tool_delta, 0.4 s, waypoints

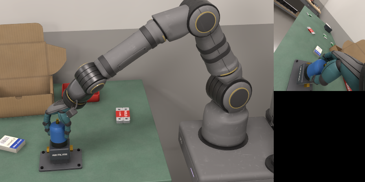R -209 711 1048, 1 100 -2, -89 2 46, 37, tips 13 15 105, 20 64 105, 4 64 105. Base. Camera 808, 0 48 88, 100 -1 0

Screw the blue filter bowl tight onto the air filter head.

R501500500498500605485t505538485i498479495m500481493
